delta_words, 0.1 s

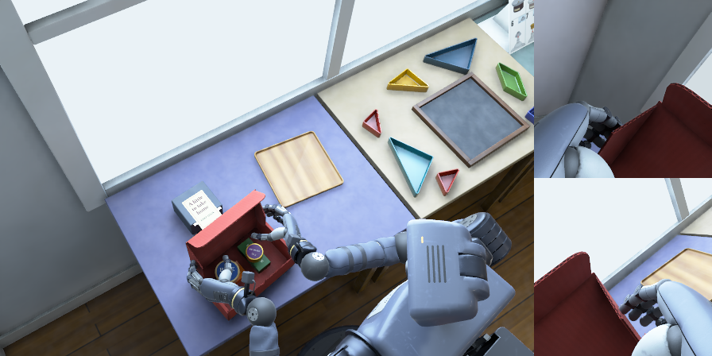R 22 1403 643, -85 45 28, 32 1 95, 70, tips 15 4 125, 21 89 125, 4 90 126, -13 90 122, -28 92 108. L -115 1403 522, -18 45 88, 98 -2 21, 71, tips 15 -4 125, 21 -90 125, 4 -89 125, -12 -90 122, -27 -91 109. Base. Camera 1603, 2 87 49, 100 -3 0

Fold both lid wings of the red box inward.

R left 1 near 2 tipaway 0 close 2t500500500i500496500m500500500r500500500l500499500 L right 3 away 1 tipaway 0 close 2t500501500i501505500m500500500r500500500l500499500 B500500500
